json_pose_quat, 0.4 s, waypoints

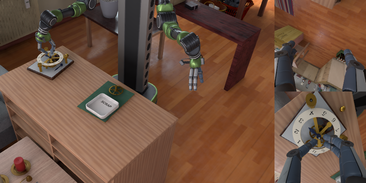R 537 -289 915, -13 10 -99, -74 65 16, 16, tips 0 -17 146, 12 16 147, -12 16 147. L 532 686 1057, 33 34 -88, -94 6 -33, 126, tips 0 75 145, 12 -74 147, -12 -74 147. Base. Camera 1766 919 2073, -68 -31 -67, -46 89 4
{"right": {"position": [0.537, -0.289, 0.915], "rotation": [0.036, 0.412, -0.907, -0.074], "gripper": 0.016, "thumb": [0.000, -0.017, 0.146], "index": [0.012, 0.016, 0.147], "middle": [-0.012, 0.016, 0.147]}, "left": {"position": [0.532, 0.686, 1.057], "rotation": [0.247, -0.684, 0.686, 0.004], "gripper": 0.126, "thumb": [0.000, 0.075, 0.145], "index": [0.012, -0.074, 0.147], "middle": [-0.012, -0.074, 0.147]}, "base": [0.000, 0.000, 0.000]}

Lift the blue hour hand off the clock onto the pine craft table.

{"right": {"position": [0.537, -0.289, 0.925]}, "left": {"rotation": [0.247, -0.685, 0.686, 0.003]}}
